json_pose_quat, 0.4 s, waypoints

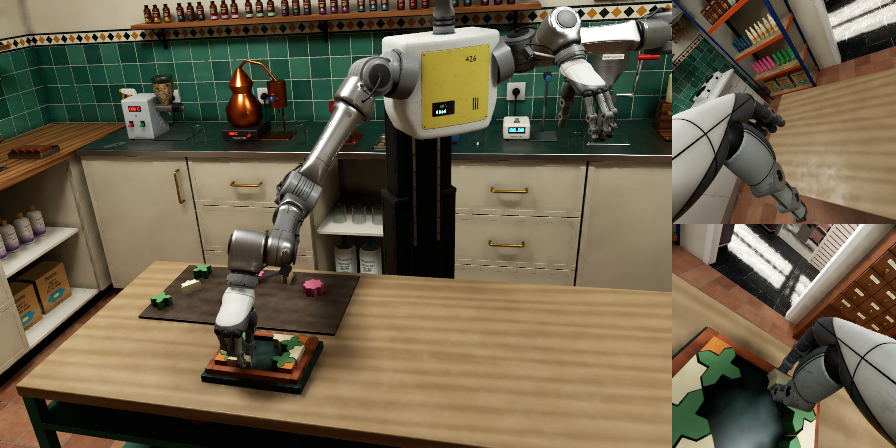R 551 -753 892, 0 1 -100, 79 -62 0, 5, tips 16 35 134, 18 65 136, 7 48 68, -11 47 60. L 565 46 1263, 0 0 -100, -100 0 0, 104, tips 9 10 133, 25 -112 135, 6 -113 135, -11 -113 131. Base. Camera 1588 -875 1631, -87 29 -40, 34 94 -7
{"right": {"position": [0.551, -0.753, 0.892], "rotation": [0.002, -0.899, -0.438, -0.002], "gripper": 0.005, "thumb": [0.016, 0.035, 0.134], "index": [0.018, 0.065, 0.136], "middle": [0.007, 0.048, 0.068], "ring": [-0.011, 0.047, 0.060]}, "left": {"position": [0.565, 0.046, 1.263], "rotation": [0.000, 0.707, -0.707, -0.001], "gripper": 0.104, "thumb": [0.009, 0.010, 0.133], "index": [0.025, -0.112, 0.135], "middle": [0.006, -0.113, 0.135], "ring": [-0.011, -0.113, 0.131]}, "base": [0.000, 0.000, 0.000]}

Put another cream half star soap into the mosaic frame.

{"right": {"position": [0.552, -0.753, 0.887], "gripper": 0.000, "thumb": [0.020, 0.050, 0.129], "index": [0.020, 0.051, 0.131]}}
